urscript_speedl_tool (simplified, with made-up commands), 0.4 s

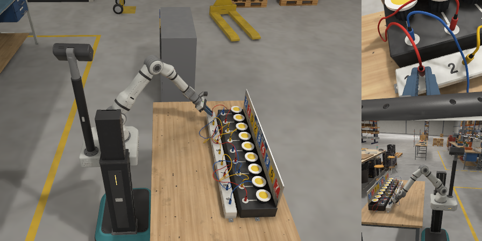R 229 1395 1875, 71 69 -11, -15 0 -99, 12. Base. Camera 1480, 1 62 79, 100 -1 0

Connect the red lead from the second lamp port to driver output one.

speedl(in_tool([-0.015, 0.000, 0.013, 0.00, 0.00, 0.00]), a=5)
rq_move(254)
set_base([0.000, 0.000, 0.000])
